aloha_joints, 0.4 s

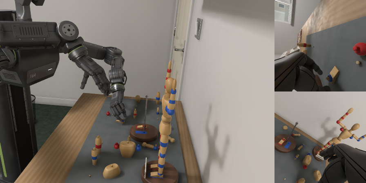R joints 131 53 -116 112 -97 68 -120, 529 -207 243, 0 0 -100, 100 0 0, 81, tips 13 -10 103, 18 89 104, 3 90 105, -11 90 102, -24 88 86. L joints 74 34 -87 101 66 -38 -36, 552 -3 39, 57 -6 -82, 11 99 0, 17, tips 13 -19 104, 12 -60 105, 5 -38 60, -8 -34 55, -18 -33 49. Torso joints 586. Base. Camera 892 -852 538, -29 88 -38, 94 33 6
[1.294, 0.600, -1.524, 1.766, 1.147, -0.661, -0.633, 0.21, 0.013, -0.019, 0.104, 0.012, -0.060, 0.105, 0.005, -0.038, 0.060, -0.008, -0.034, 0.055, -0.018, -0.033, 0.049, 2.281, 0.920, -2.020, 1.957, -1.691, 1.187, -2.091, 1.00, 0.013, -0.010, 0.103, 0.018, 0.089, 0.104, 0.003, 0.090, 0.105, -0.011, 0.090, 0.102, -0.024, 0.088, 0.086, 0.586, 0.000, 0.000, 0.000]

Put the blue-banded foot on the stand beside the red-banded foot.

[1.292, 0.617, -1.519, 1.812, 1.115, -0.677, -0.593, 0.28, 0.013, -0.016, 0.104, 0.012, -0.064, 0.105, 0.005, -0.036, 0.062, -0.008, -0.034, 0.056, -0.018, -0.033, 0.049, 2.281, 0.920, -2.020, 1.957, -1.691, 1.187, -2.091, 1.00, 0.013, -0.010, 0.103, 0.018, 0.089, 0.104, 0.003, 0.090, 0.105, -0.011, 0.090, 0.102, -0.024, 0.088, 0.086, 0.586, 0.000, 0.000, 0.000]
